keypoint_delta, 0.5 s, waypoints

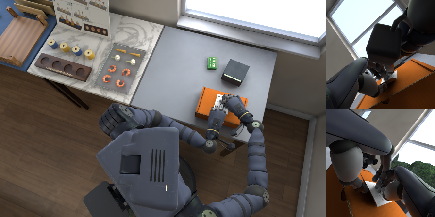R 249 1077 428, -33 76 56, -39 -65 65, 0, tips 13 49 121, 22 50 126, 4 53 126, -12 47 122, -27 49 110. L 233 1060 374, 24 67 70, -22 74 -63, 17, tips 15 -30 125, 24 -61 125, 6 -61 125, -10 -40 66, -22 -40 59. Base. Camera 2010, -6 94 34, 100 7 0

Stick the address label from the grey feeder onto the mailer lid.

R499506500502500500502500500t503499501i499493497m501496498r500500500l500500500 L498500492501497503499503497t501499500i500500500m500500500l500500501 B500500500
